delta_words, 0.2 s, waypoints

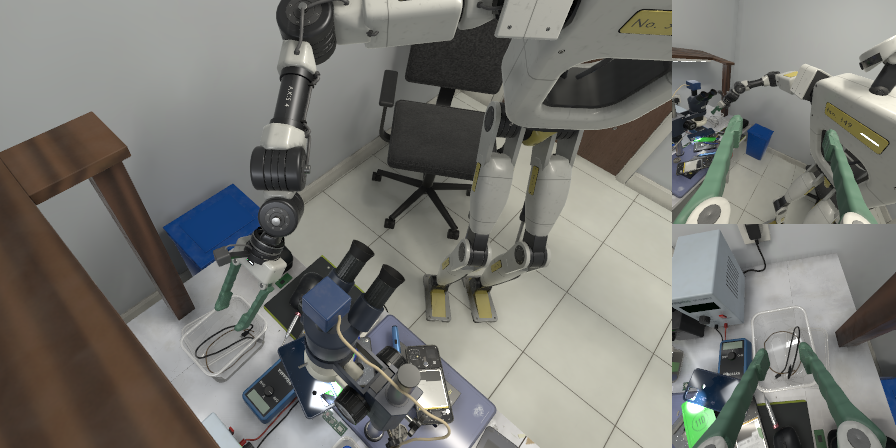R -166 810 363, -40 81 -43, -74 0 68, 47. L 688 326 444, -85 16 49, 48 -12 87, 124. Camera 960, 4 81 59, 100 -5 0

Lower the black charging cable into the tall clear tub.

R right 10 up 42 away 11 tipnear 3 cw 2 tipleft 3 open 20 L right 0
